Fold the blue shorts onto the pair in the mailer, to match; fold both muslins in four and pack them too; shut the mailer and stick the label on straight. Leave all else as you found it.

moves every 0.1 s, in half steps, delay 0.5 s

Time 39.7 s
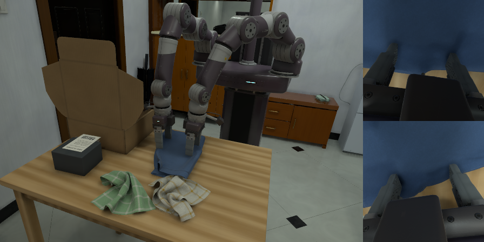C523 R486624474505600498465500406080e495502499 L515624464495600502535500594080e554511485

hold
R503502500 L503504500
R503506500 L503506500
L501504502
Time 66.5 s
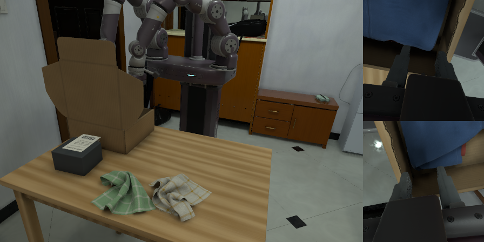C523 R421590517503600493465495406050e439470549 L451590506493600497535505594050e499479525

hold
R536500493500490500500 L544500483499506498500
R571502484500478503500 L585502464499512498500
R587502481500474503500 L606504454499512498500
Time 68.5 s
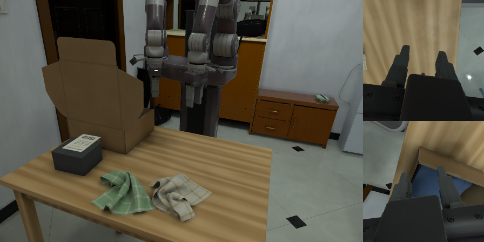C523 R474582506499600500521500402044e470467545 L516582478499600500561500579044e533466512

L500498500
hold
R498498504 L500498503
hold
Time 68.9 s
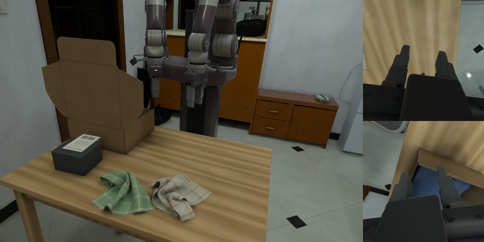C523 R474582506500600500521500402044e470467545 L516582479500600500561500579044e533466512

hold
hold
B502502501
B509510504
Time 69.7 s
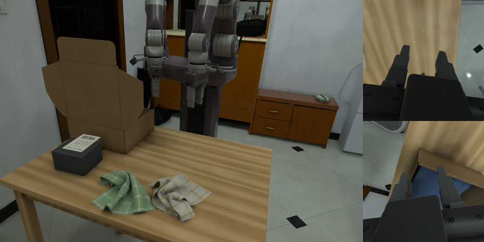C523 R474582506500600500521499402044e470467545 L516582478500600500561500579044e533466512

B540547520
B538545520
B536542518
B531537516
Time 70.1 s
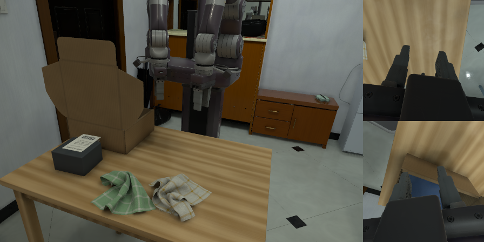C523 R482582490500600499525499403044e477467529 L525582464500600500558500581044e541466498

B524528512
B515518508
hold
hold
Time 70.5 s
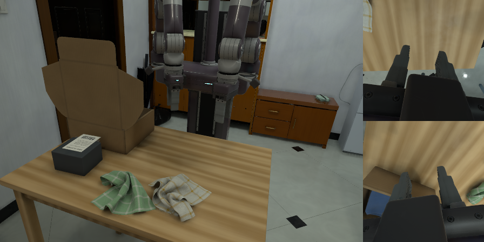C523 R498582464500600500530500405044e490467503 L543582441500600501553500585044e556466476

hold
hold
hold
hold
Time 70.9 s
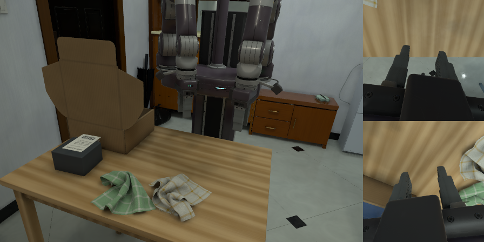C523 R505582454500600500533500406044e497467493 L551582431500600501551499586044e563466468

hold
hold
hold
hold
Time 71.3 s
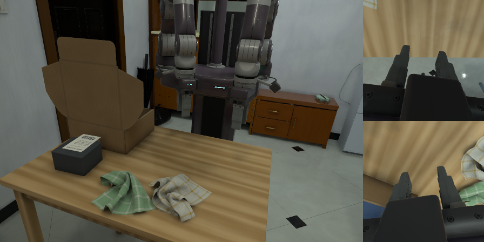C523 R505582455500600500533500406044e496467493 L550582432500600500551500586044e563466467

R494508466500488500497 L481516474500504500497
R490518430500476500500 L463532450500508500500
R487524414500472500500 L452538438500512500500
R485524415500472500495 L452538438498512501495
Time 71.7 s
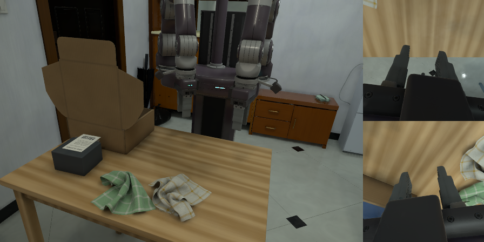C523 R505582455500600500533500406044e497467493 L550582432500600500551500586044e563466467

R486522417497472500500 L454536440498510501500
R488524421497472500500 L455536444498510501500
R479534436497480500500 L458538457
R468548448497488500500 L464540470
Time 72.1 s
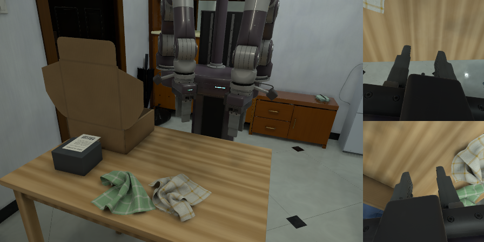C523 R503585445500600500543500410041e496471487 L545587425500600501554499584041e560470462

R464554458497492500500 L466542476
R462554459498492501500 L468542478
R463554460498492501500 L468542478
R465554459497492500500 L468542478
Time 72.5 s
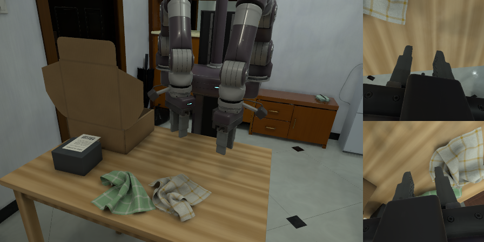C523 R500591426500600501561500421036e494484474 L534596411500600501561499579036e551483449

R465554459497492500500 L468540478
R467550462497492500500 L470538481
R479530476 L482522489
R492510494498498501500 L495506497
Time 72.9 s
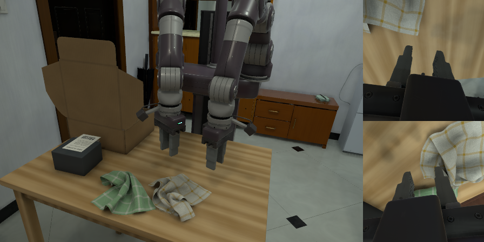C523 R492603417500600501566501425036e490497465 L527606406500600501561499579036e546493444

hold
hold
hold
hold
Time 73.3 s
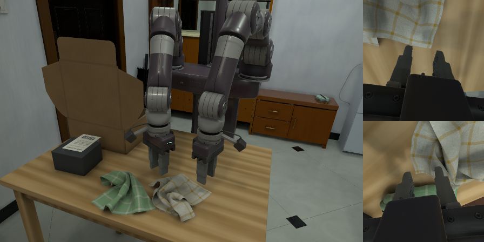C523 R486613409501600500570500428036e486509460 L522614402501600501561499579036e542502441

L498498501
L497498503
hold
hold
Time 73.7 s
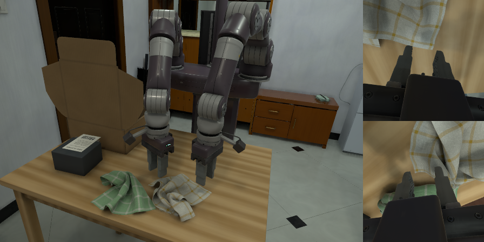C523 R486613409500600500570500429036e486509460 L522613402500600501561500579036e542502441

hold
R500530503500500500494 L500528503498500501494
R500556503 L501556504
R500550503 L503550503
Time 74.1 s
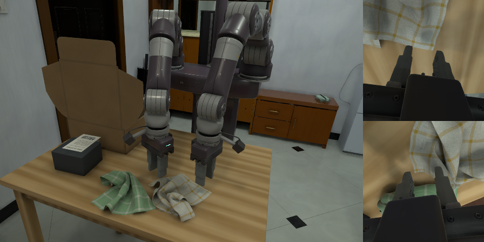C523 R486613409500600500570500429036e486509460 L521613402500600501561500579036e542502441

R500528503 L501528502
R500516503 L500516503
R500514503 L501514504
L500508503
hold
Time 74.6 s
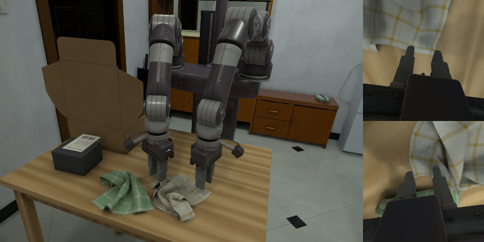C523 R485621409500600501570501429030e486516458 L522621402500600500561500579030e541509439

hold
hold
hold
hold
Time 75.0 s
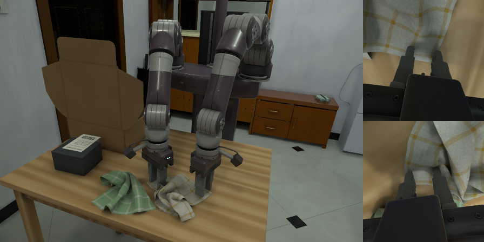C523 R485625409500600500570500429030e486518458 L522625402500600500561500579030e541511438

R501502502 L501502502
R501506502 L501506502
R500504503
hold
R500500503
hold
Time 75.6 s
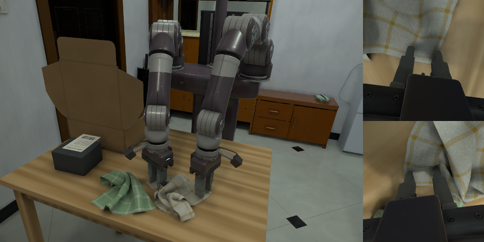C523 R485625409500600500570500429030e486518458 L521625402499600500561500579030e541511438

hold
L498502501
L498506501
hold
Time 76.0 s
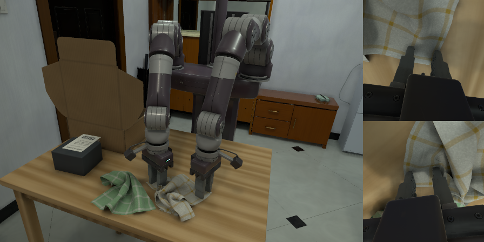C523 R485626409500600500570500429030e486519458 L522626402499600500561500579030e541512438

hold
R500502503
R500506503500500500490 L501502502500500500490
R503506500500500500490 L500502500500500500490
R504504499500500500493 L497502497500500500490
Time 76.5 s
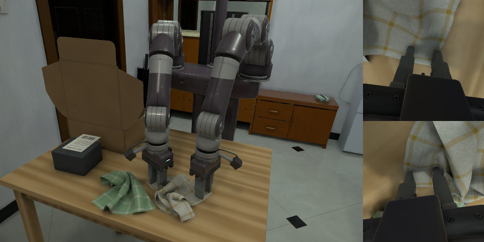C523 R485626409500600500570500429030e486519458 L521627402500600500561500579030e541513438

R506504498 L493502495
R506504498503500500495 L493502495500500500493
R506504498 L495502494
R506504498500500500495 L495502494500500500495
R507506496 L495502494
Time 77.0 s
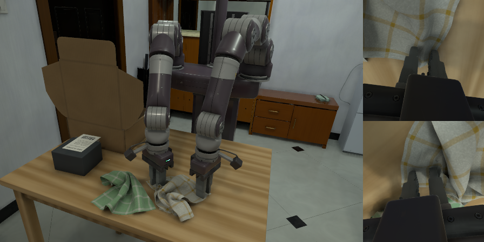C523 R486626408500600499570499429013e486519458 L521627402500600500561500579020e541513438

R507506496 L496502495
hold
hold
L498502501
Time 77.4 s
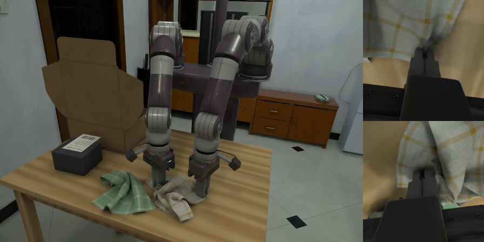C523 R487626407500600500570500428000e487520458 L520627400500600500561500579002e540514437

hold
hold
hold
R501488502502504499500
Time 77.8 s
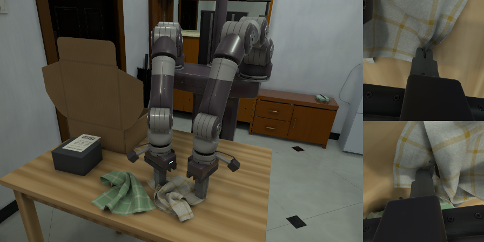C523 R488626407500600499570500428000e488521457 L519627399500600500561500579002e540515437

R500474503502508499510
R492476507500514500500
R486488515500518500513
R485496516500520500500
R483500517501520502509
R485498516500520500500
R485498516500518500500
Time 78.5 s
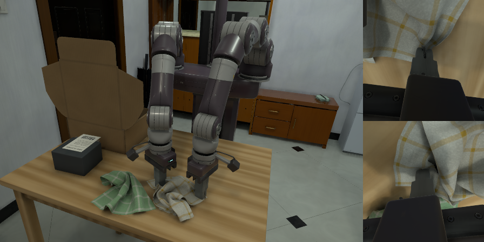C523 R488623407500600500567500426010e487518458 L519627399500600501561500579002e540515437

R491504511500512500500
R497510505
R500512503
R500510500
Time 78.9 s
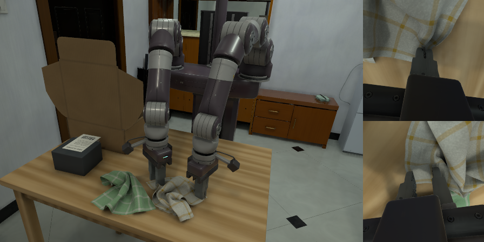C523 R484623410500600500555500417029e485515459 L519627399500600500561500579002e540515437

hold
hold
hold
R500506503
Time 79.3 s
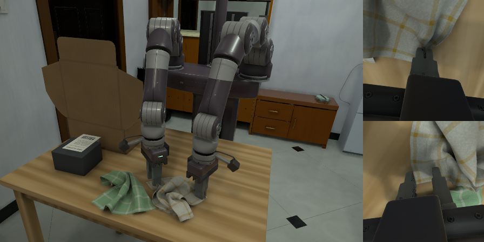C523 R482624411500600500549500413029e484516459 L519627399500600500561500579002e540515437

R500510503
R501508502
hold
hold
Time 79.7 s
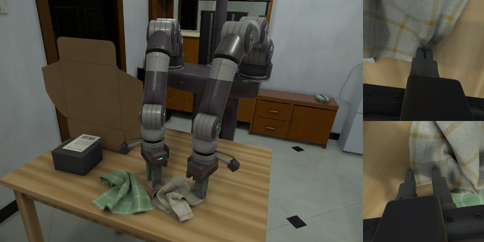C523 R483625411500600500549500413029e484517459 L519627399500600500561500579002e540515437

hold
R503504500503500500490
R503504497503500500490
R505504496500500500494
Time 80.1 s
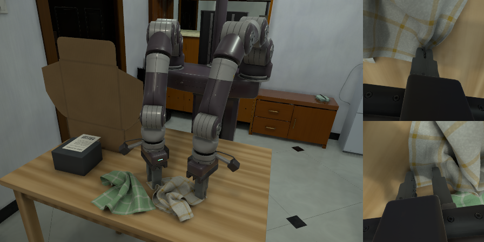C523 R483626411500600499549499413029e484518458 L519627399500600500561500579002e540515437

R505504496500500500491
R505504496500500500494
R505504496
R505504496500500500495
R505504496
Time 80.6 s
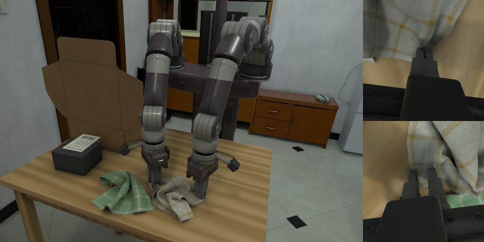C523 R483626410500600500549500413013e485518458 L519627399500600500561500579002e540515437

R503504497
hold
hold
hold
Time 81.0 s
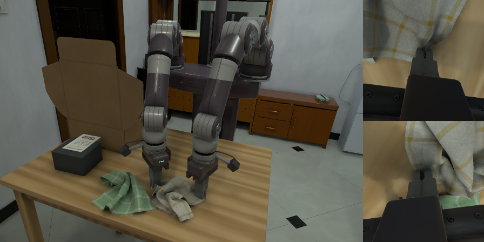C523 R484626409500600500549500413001e485519458 L519627399500600500561500579002e540515437

hold
R505486503 L505482503
R510466505500502500500 L510464505
R514452507500504500500 L511452504
R515450508500504500500 L512450505
R514452507500504500500 L511452506
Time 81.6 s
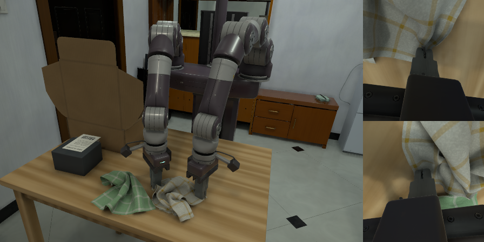C523 R484626408500600500549500413001e485520458 L519627399500600500561500579002e540515437

R514452507502504499500 L512452505
R512448511502510499500 L516448510500496500500
R509446516500518500500 L523444517500492500500
R508442519500522500500 L527442522502492499500
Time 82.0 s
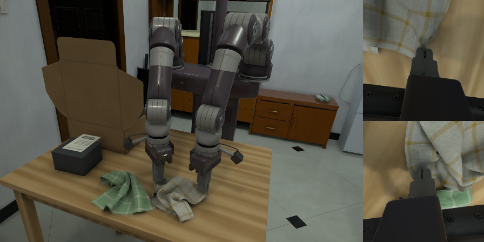C523 R487618409500600499547500412001e487512459 L522618400500600500561500579002e542507439

R510440521500522500500 L528442523502492499500
R510442518501522502500 L525442520502490499500
R510442518503522500500 L525442520502490499500
R508442519502520499500 L525442520500490500500
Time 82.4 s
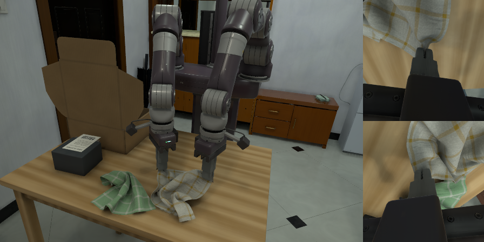C523 R489607411500600499540499408001e488502463 L525607401499600500559501581002e545496442

R508442519500520500500 L527440522500490500500
R508442519500522500500 L525440523502490499500
R510442521502522499500 L525442523502492499500
R512446529503520500500 L524448524502492499500
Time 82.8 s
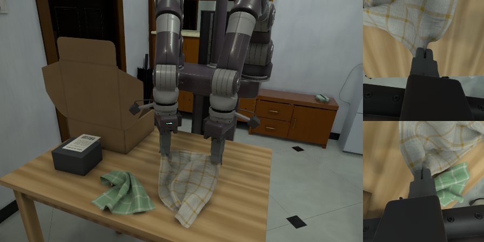C523 R491595415500600500525500403001e490492468 L531595406500600500553500585002e550485448

R513452539501520502500 L522452529502492499500
R515454545500520500500 L519454531502494499500
R513454546500518500500 L517454533500494500500
R513454546502518499500 L519454531500494500500
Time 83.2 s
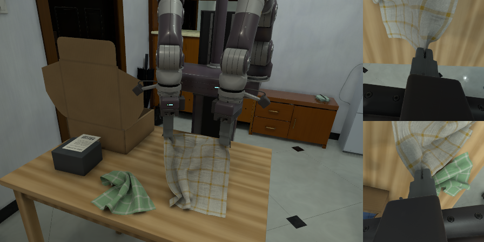C523 R493583419500600499509499400001e490483474 L536583410500600500547500588002e555475455

R515456545502520499500 L519454531502494499500
R515456545501520502500 L519454531502494499500
R515454545501520502500 L519454531500494500500
R515454545502518499500 L519454531500494500500
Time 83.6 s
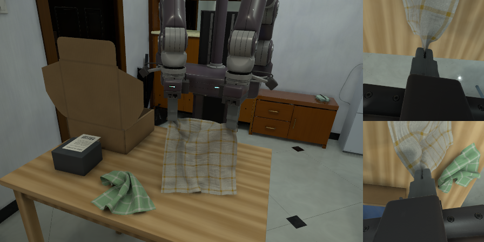C523 R496573427500600499495499400001e492473483 L541573416500600500543500590002e560468464

R515454545502518499500 L520454533502494499500
R515454545503520500500 L519454531502494499500
R514458541501518502500 L516458528
R508474528500510500500 L511474519502498499500
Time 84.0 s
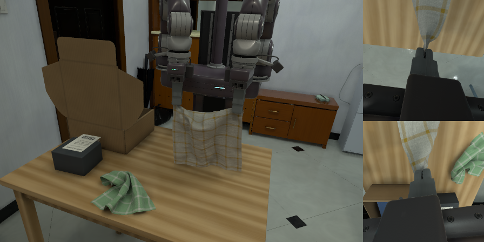C523 R500563437500600499480499402001e493465493 L545563423500600499539501592002e564462473

R502490511
hold
hold
hold
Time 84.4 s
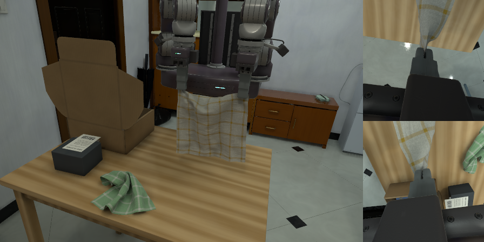C523 R503554446500600500467499406001e493459504 L549554429500600500536500593002e569457483

hold
L501496504
hold
hold
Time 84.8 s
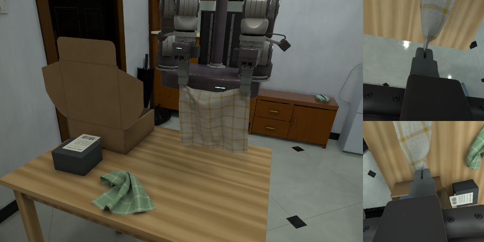C523 R503553447500600500466500406001e493459505 L549553430500600500535499594002e569457484

hold
hold
hold
hold
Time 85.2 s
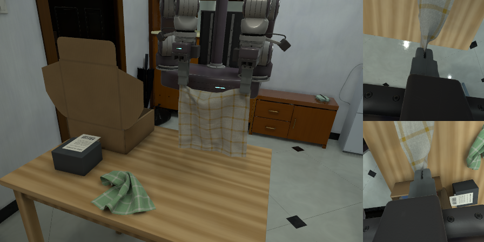C523 R503553447500600500466500406001e493459505 L550552430500600500535500594002e569457484

hold
hold
hold
hold
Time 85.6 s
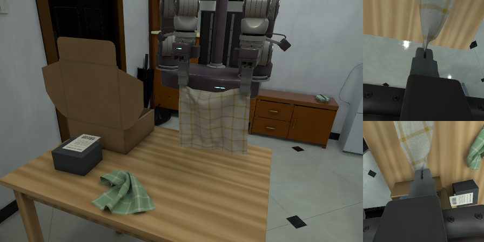C523 R503553447500600500466500406001e493459505 L550552430500600500535500594002e569457484

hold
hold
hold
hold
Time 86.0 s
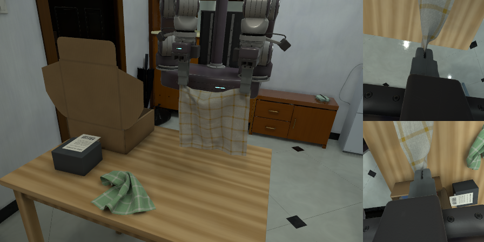C523 R503553447500600500466500406001e493459505 L550552430500600500535500594002e569457484

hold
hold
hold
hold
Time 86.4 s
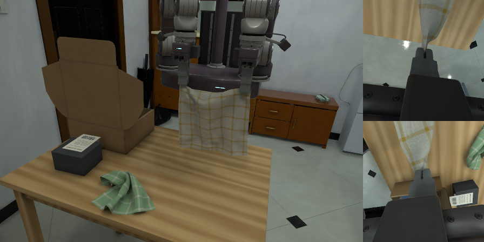C523 R503553447500600500466500406001e493459505 L550552430500600500535500594002e569457484

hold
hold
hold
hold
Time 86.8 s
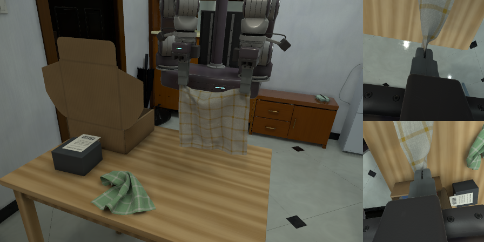C523 R503553447500600500466500406001e493459505 L550552430500600500535500594002e569457484

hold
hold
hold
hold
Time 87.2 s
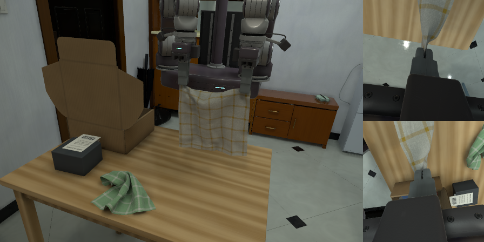C523 R503553447500600500466500406001e493459505 L550552430500600500535500594002e569457484

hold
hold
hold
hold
